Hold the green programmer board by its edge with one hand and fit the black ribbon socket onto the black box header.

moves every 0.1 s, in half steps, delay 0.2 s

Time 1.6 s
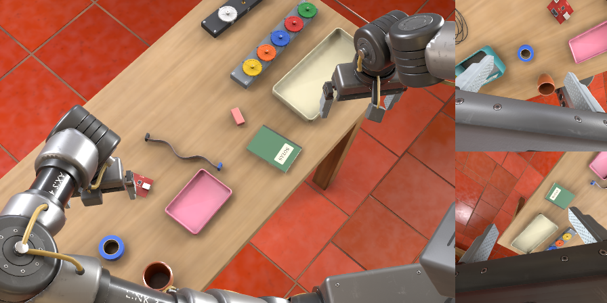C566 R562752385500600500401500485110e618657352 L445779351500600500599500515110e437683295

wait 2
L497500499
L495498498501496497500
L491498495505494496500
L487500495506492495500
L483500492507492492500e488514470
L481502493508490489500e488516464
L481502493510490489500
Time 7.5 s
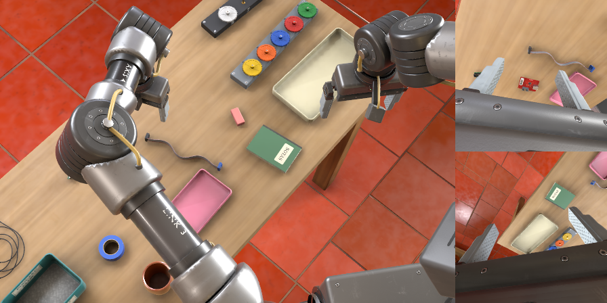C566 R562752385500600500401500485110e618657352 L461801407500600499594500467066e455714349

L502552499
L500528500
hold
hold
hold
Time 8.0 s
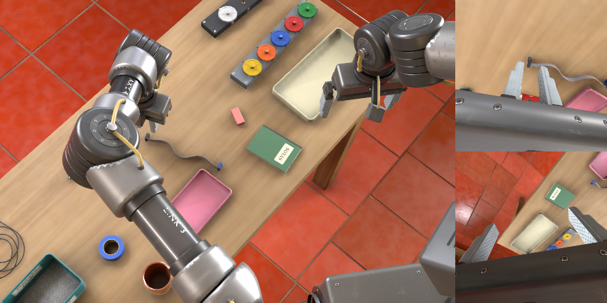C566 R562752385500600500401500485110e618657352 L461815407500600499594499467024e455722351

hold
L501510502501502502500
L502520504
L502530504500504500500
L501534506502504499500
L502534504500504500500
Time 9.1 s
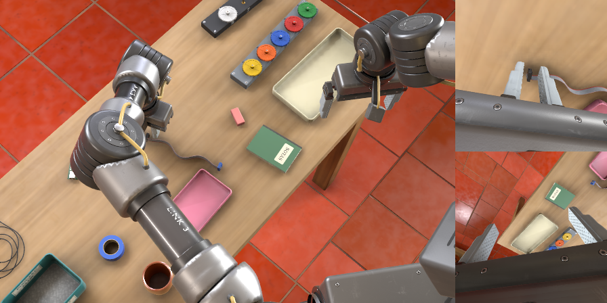C566 R562752385500600500401500485110e618657352 L461825408500600500593500464024e457729353

L500500500
L500500500502500499476
hold
L500498500500500500500
hold
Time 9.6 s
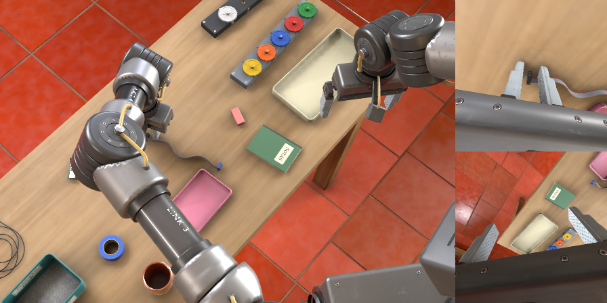C566 R562752385500600500401500485110e618657352 L461826408500600500593500464012e456729353

hold
hold
hold
hold
R485508500499502512460 L500478500e496478497
R468516502498504523460 L500450500
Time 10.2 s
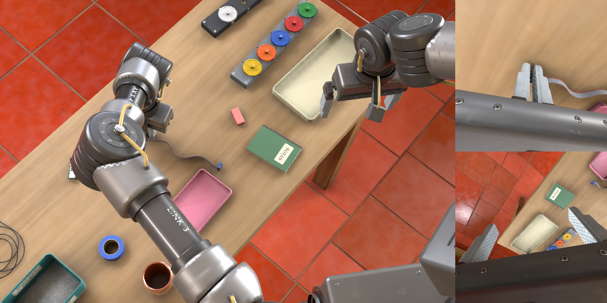C566 R562752385500600500401500485110e618657352 L461826408500600500593500464006e456729353

R451528503496504535460 L500420500
R438532505496506544500 L506404499
R429536504494508549460 L515400500496490497500
R427534505495508551460 L528408498495478494500
R430534506495506551465 L546428499491466491500
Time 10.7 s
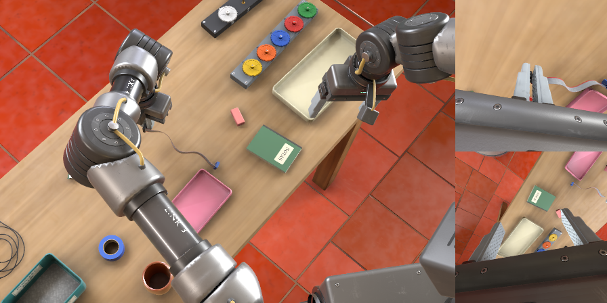C566 R551758386474597498404474489074e626665365 L462809408500600501593500464006e455717350

R432532505495506551500 L559448499490458489500e523468511
R432532505495508551500 L564460499490454487500e526466512
R432530505495508551500 L564462499490452487500e521470508
R429530504495506551500 L564464499490452487500e516480506
R430530506495506551500 L564464499490452487500e513480505
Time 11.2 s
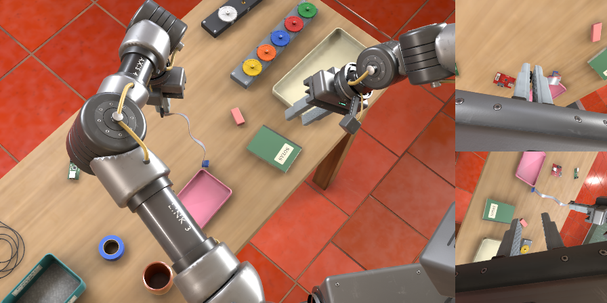C566 R533766387436577496423436497032e633684381 L475794408510599495600490498006e460708352

R431530508495506551500 L564466501490454487500e509482500
R430530511495508551500 L563466502490456487500e506488499
R428530516496508548500 L551470500492462488500e498496496
R425530524495506542500 L538476500494470492500
R430526530497504528500 L520488500
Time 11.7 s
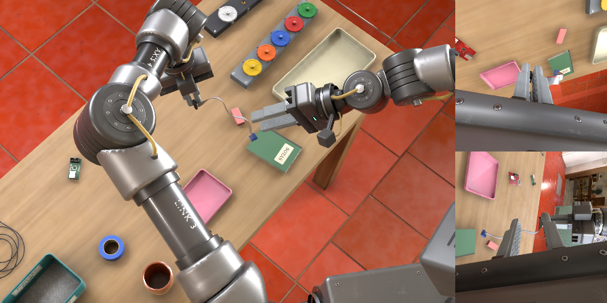C566 R515774389409542498457410504032e632716393 L491785408523597493590482539006e462705352

R443520533500502513500 L506496499499494498500
R459512530
R473510522
R485504511
hold
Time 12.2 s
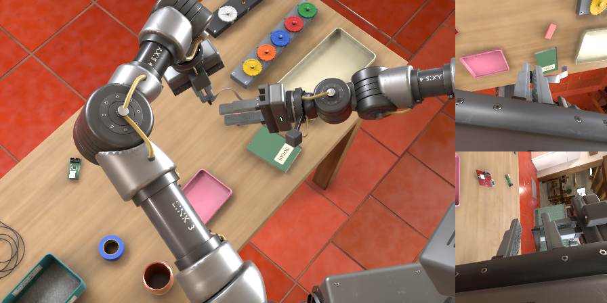C566 R501779397404527499473404506032e623731392 L494783408526596494585480549006e462705352

hold
R499500498
hold
hold
hold
